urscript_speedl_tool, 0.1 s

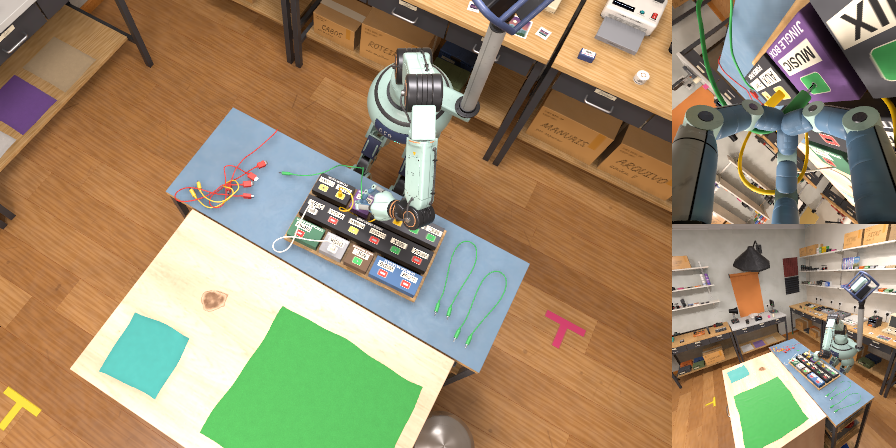R 114 1534 719, -61 63 49, -34 35 -87, 0, tips 0 -8 134, 5 3 131, -7 7 135. Base. Camera 1626, 2 92 38, 100 -2 0

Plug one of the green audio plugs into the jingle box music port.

speedl(in_tool([0.014, 0.009, 0.014, 0.00, 0.00, 0.00]), a=5)
rq_move(230)
set_thumb([0.000, 0.000, 0.000])
set_index([0.000, 0.000, 0.000])
set_middle([0.000, 0.000, 0.000])
set_base([0.000, 0.000, 0.00])
